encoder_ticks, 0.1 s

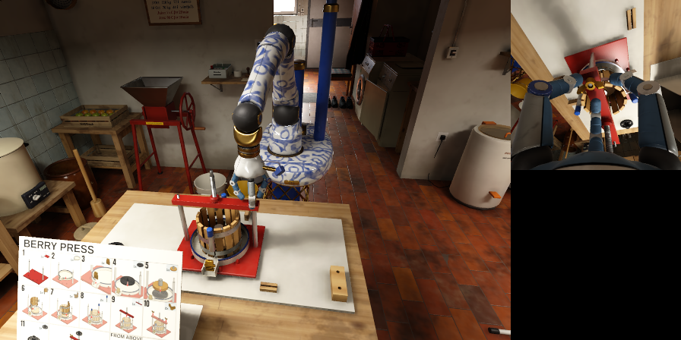R joints 4 25 -6 98 3 58 35, 522 -74 1039, 1 0 -100, 68 -73 0, 46, tips 0 -31 146, 27 16 147, -27 16 146. Torso joints 580. Base. Camera 1187 55 1545, -84 -14 -52, -15 99 -3
2096,2329,1975,3158,2087,2703,2450,46,0,-31,146,27,16,147,-27,16,146,580,0,0,2048

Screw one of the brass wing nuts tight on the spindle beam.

2102,2359,1984,3108,2085,2724,2420,46,0,-30,146,27,16,147,-27,16,146,580,0,0,2048
